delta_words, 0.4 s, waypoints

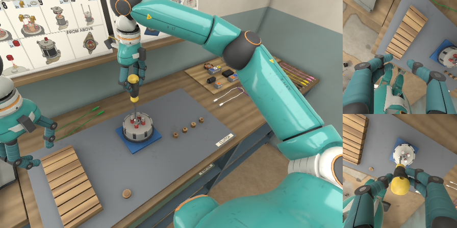R -88 377 474, 1 100 0, 40 0 92, 25, tips 0 -22 145, 12 20 146, -12 21 146. L -271 400 231, 0 100 0, 39 0 92, 30, tips 0 24 145, 12 -23 147, -12 -23 147. Base. Camera 692, 7 73 68, 100 -9 0

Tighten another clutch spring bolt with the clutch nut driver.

R away 2 cw 52 close 15t500511497i500492498m500490497 L right 0 close 1t500500500i500501500
